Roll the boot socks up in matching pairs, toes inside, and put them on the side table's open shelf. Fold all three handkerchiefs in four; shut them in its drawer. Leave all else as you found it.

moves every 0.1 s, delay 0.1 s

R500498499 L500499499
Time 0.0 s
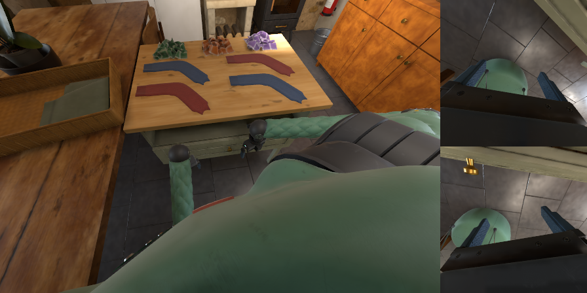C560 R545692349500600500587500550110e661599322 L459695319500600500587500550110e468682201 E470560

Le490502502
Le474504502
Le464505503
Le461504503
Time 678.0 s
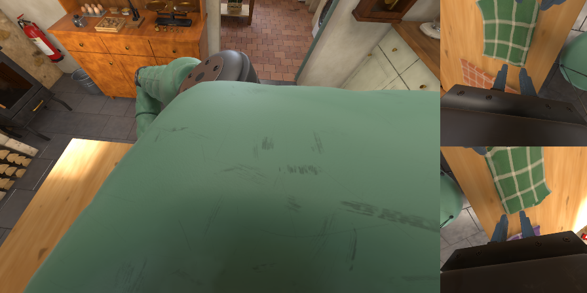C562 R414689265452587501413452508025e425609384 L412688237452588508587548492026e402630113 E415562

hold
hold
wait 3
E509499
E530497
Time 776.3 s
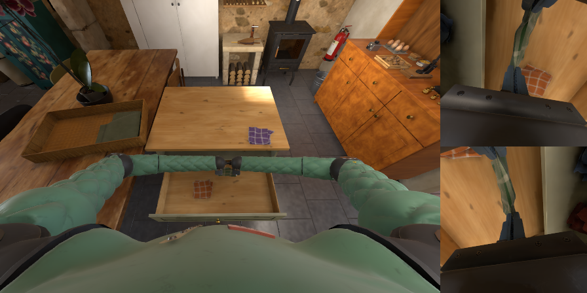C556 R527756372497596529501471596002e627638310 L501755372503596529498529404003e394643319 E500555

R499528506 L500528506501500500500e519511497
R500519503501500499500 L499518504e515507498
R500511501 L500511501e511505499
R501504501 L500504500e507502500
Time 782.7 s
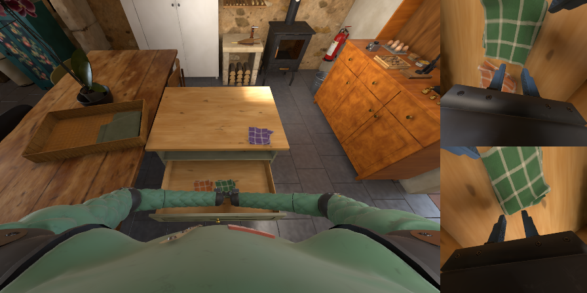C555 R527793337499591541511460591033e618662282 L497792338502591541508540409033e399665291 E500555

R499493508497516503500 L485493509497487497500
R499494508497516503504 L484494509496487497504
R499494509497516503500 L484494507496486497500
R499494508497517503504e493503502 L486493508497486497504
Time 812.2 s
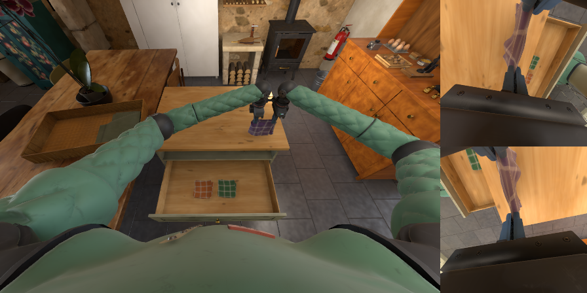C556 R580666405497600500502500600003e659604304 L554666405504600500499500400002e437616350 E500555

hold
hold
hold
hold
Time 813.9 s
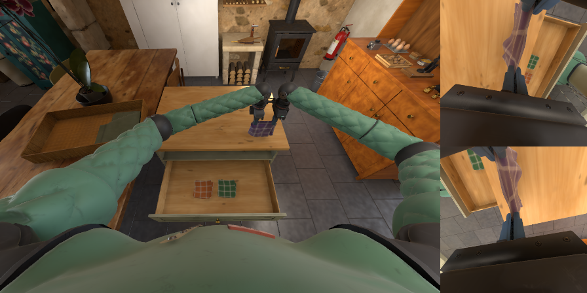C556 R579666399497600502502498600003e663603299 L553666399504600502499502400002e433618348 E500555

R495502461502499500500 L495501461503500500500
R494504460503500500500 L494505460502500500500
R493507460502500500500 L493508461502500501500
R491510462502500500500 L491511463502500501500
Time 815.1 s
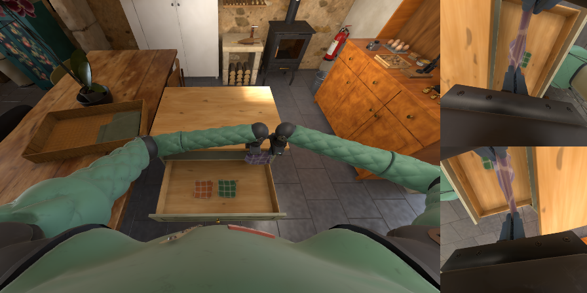C556 R572686362497599512501488599003e672608280 L545686362503599512499512401002e419635336 E500555

R498539497503500500500 L498539498503500500500
R499538499503500500500 L498539499503500499500
R498539501504500500500 L498539501503500499500
R499540503504500500500e489517502 L498539503504500500500e506510492
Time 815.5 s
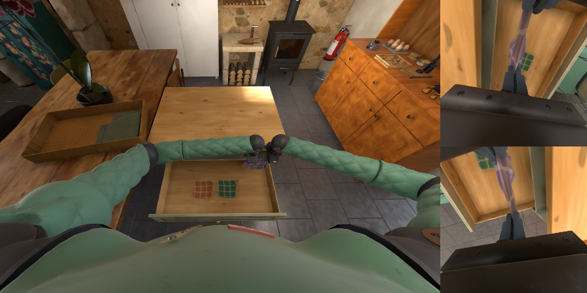C556 R571705361497599516501484599003e668617277 L545706362503599517499517401002e419642330 E500555

R500539505504500499500 L499538505504500500500e508508494
R499538507504499500500 L499538507504500500500
R499538507504500500500 L498539508504500500500
R499537508505500500500 L498538509505500499500
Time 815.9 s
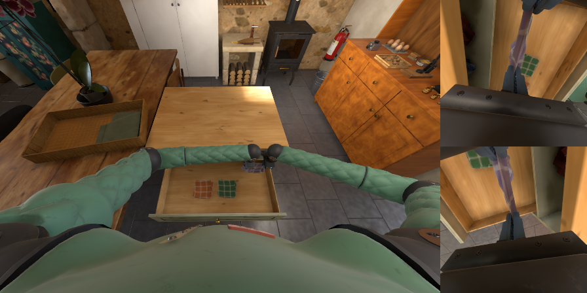C556 R571723364497598522501478598003e663624278 L545723364503597522499522402002e422646326 E500555

R500537508505500500500 L498538509505500499500
R500538509504500500500 L499539508504500500500
R500538509503500499500 L499537508503500500500e518508494
R499538508503500499500 L499537509503500500500e518507495
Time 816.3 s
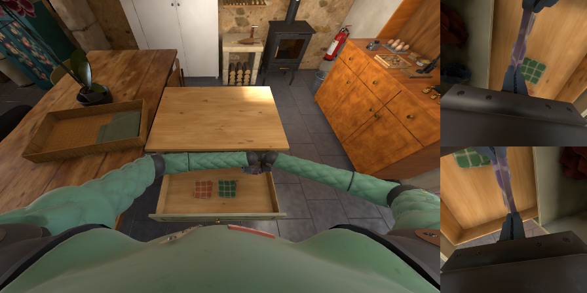C556 R571740368496596527501473596003e657632278 L545741368503596527499528404002e426650323 E500555

R500538508503500500500 L499539509e520508493
R500538508 L499539508502500500500e523509492
R500537508 L499537508
R500534507501500499500 L499533508
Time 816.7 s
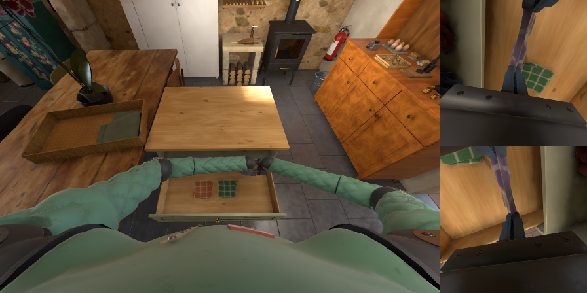C556 R571757372496595530501470596003e649640279 L545758372503595530499530405002e434654319 E500555

R499529506 L498529507
R500519504 L499519504
R500511502501500500500 L499511502501500500500
R500503501 L499503501
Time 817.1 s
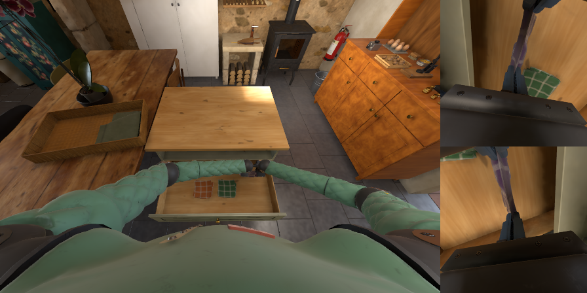C556 R571769374497595530501470595003e643645280 L545770375504595530499530405002e440656316 E500555

hold
R500498500
hold
hold
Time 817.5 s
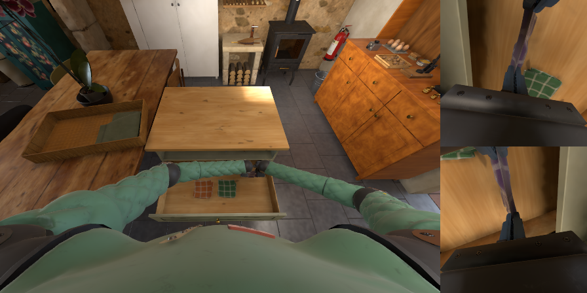C556 R571770375496595531501469595003e643645281 L544770375504595531498531405002e440656316 E500555

R500500499 L500501498
R500503498 L500504497
R500508496501501499500 L500508495
R500512493 L499511493501499499500
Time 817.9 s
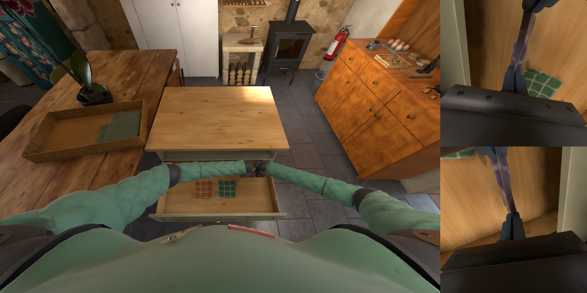C556 R571771374496595531501469595003e642646281 L545772375503595531498531405002e441657316 E500555

R500515489 L499515489
R500516486501500500500 L500516486
R500517484502500500500 L500516484501500500500
R499516483 L499516483502500500500e511506491
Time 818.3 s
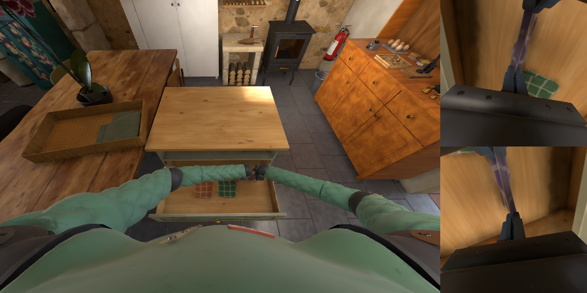C556 R571779370497595532501468595003e639650277 L545779370504595532500532405002e444660311 E500555

R499516482502500499500 L500515482502500500500
R499515483503500499500 L499515482502500500500
R500515481503500500500e494508491 L499515482502500500500
R500515481503500500500e495508491 L500515482503500500500
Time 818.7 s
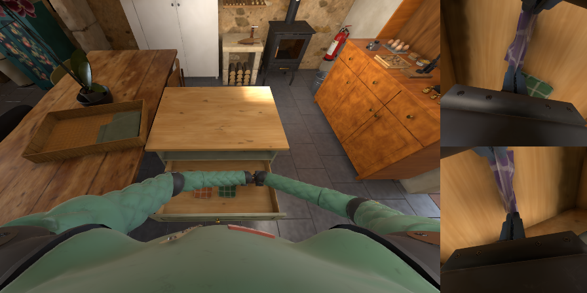C556 R571785364498594534501466594003e638653273 L545786364504594534500534406002e445662308 E500555

R500514482502500500500 L500514482503500500500
R499515482502500500500 L499515481503500500500
R499514482503500500500 L499514482503500500500
R499514481503500500500 L499514482503500500500
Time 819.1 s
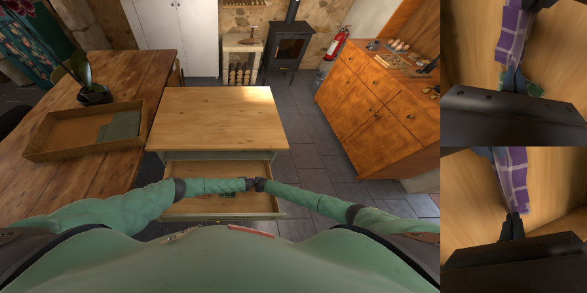C555 R571793355497593538501462593003e636657266 L545794356504592538500538408002e448667301 E500555

R499514481503500500500 L499514480
R500514481 L500513481502500500500
R500513481502500499500 L500513481502500500500
R499512482 L500513481502500500500e511504489
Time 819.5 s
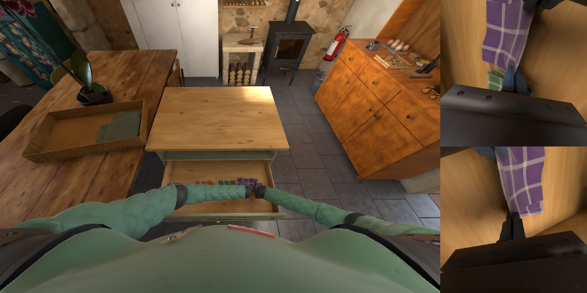C555 R571799348497591540501460591003e634660261 L545799349504591540499540409002e449669296 E500555

R499512482502500500500 L499512482e510503491
R500510485 L499510484501500500500
R499506489 L499506489
R499502493 L500502493
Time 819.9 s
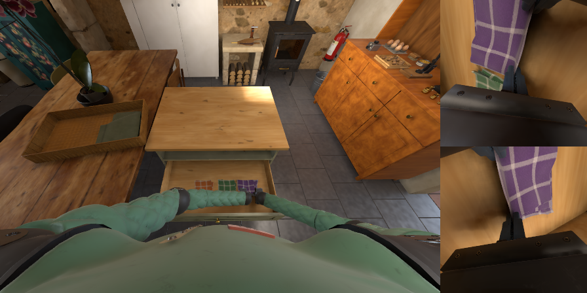C555 R571805341497590543501457590003e631663254 L544806341504591542499542409002e452672291 E500555

R500500497 L500500497
hold
R500499499
hold
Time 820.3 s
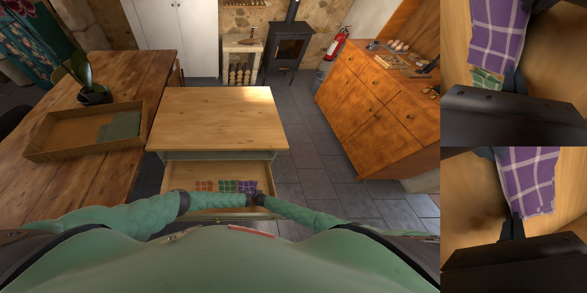C555 R571806340497590543501457590003e631663254 L545806340504591542499542409002e453672291 E500555

hold
hold
R500498501500500500510 L500498501500500500511
R500497502500500500523 L500497502500500500523
R500497503 L499497503
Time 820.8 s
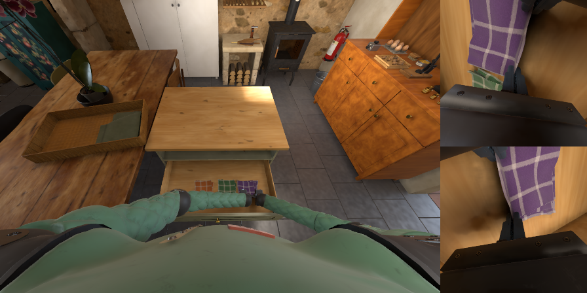C555 R571806340497590542501458591014e631663254 L545806340504591542499542409005e453672291 E500555

R499497502 L499497503
hold
hold
R500496499 L499496498
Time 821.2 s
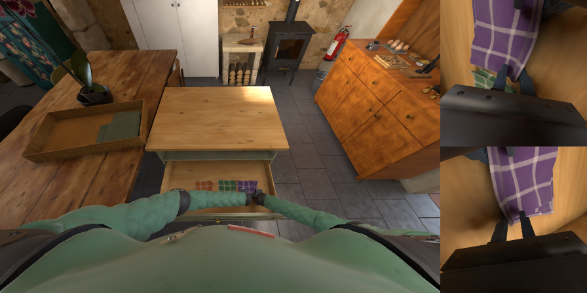C555 R571805341497590542501458591026e631663255 L545806341504591542499542409025e453671292 E500555

R500493497 L499493497
R500489495 L499489495
R499487494 L499487494
R500486493 L498486494
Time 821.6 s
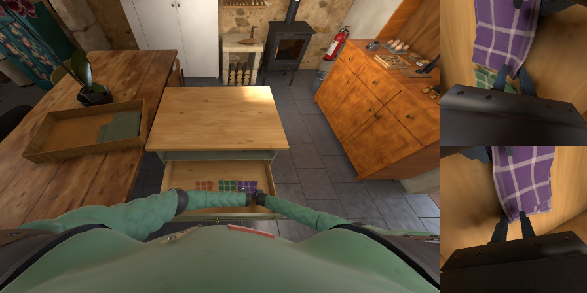C555 R571802339497590543501457590026e634661253 L544802339504591542499542409025e448672292 E500555

R500484493 L499484493
R500481492 L499481492
R499481491 L499481491
R500487494 L500487494e494498504
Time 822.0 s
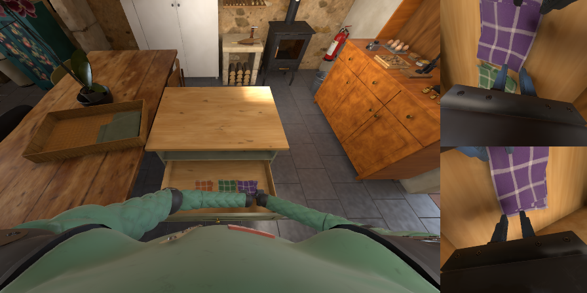C555 R571796336497590542501458591026e638659251 L544796337504591542499542409025e443672293 E500555

R500494498 Le500498504
hold
hold
hold
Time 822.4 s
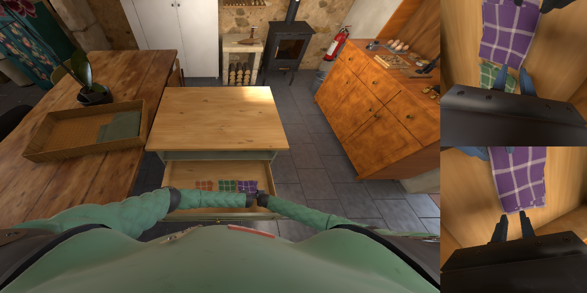C555 R571793336497590543501457591026e641657250 L544794336504591542499542409025e441671294 E500555

L499498499
R499496499 L499496499
R499492499 L499492500
R499485500500500500503 L497484501500500500503
R499476501 L496475501
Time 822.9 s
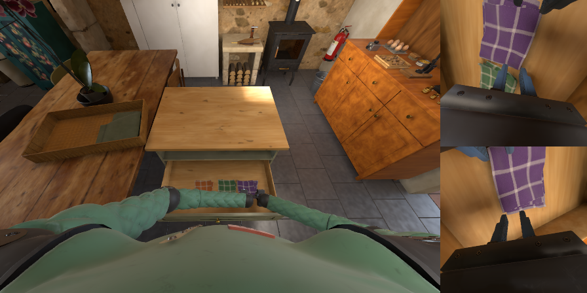C555 R571791335497590543501457591026e642656250 L544792336504591542499542409025e438671295 E500555

R497468500500501500505 L493467501
R495464499501503501500 L489462502e474491514
R493464498501505503500e514488498 L486459502499500500505e472488515
R491466497501506504500 L484459501498500500500e471488513
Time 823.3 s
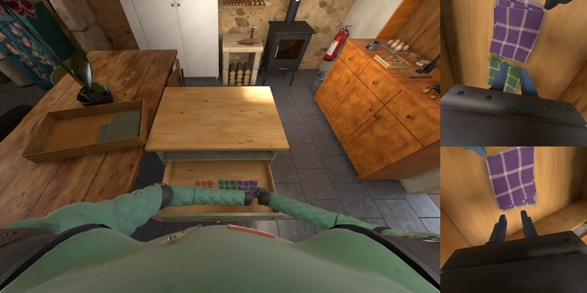C555 R570778335497590543504457590031e649651248 L540778337504591542499542409033e426667300 E500555

R490468496501508505506 L480460500497500500503e470488512
R489473494502509506500 L478462500497500501500e470488512
R489474495502510506500 L476462499497499501500e471488511
R488474494502510506500 L476461499497499501500
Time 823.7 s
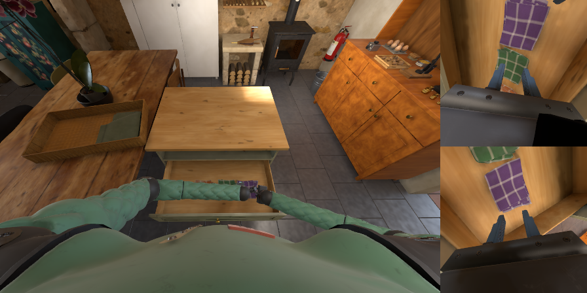C555 R566767334496589545517456588037e652649245 L533763337503592539499539408036e416664303 E500555

R488473495502510507505 L476462499497500501506
R488475493502510507500 L476462500497500501500
R486476492502511507503 L475462500497500501500
R484479491502511507500 L474464499497500501500e473483509
